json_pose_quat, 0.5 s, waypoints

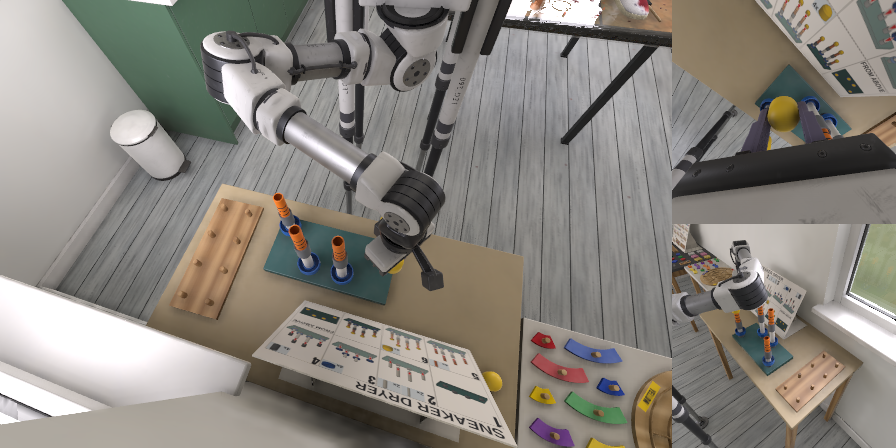R 650 35 245, 0 0 -100, 77 -64 0, 38. Base. Camera 853 -4 815, -41 -13 -90, -19 98 -6
{"arm": {"position": [0.650, 0.035, 0.245], "rotation": [0.000, 0.906, 0.423, 0.002], "gripper": 0.038}, "base": [0.000, 0.000, 0.000]}

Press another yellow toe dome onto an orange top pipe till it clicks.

{"arm": {"position": [0.633, -0.074, 0.307], "rotation": [0.001, 0.906, 0.423, 0.000], "gripper": 0.025}}
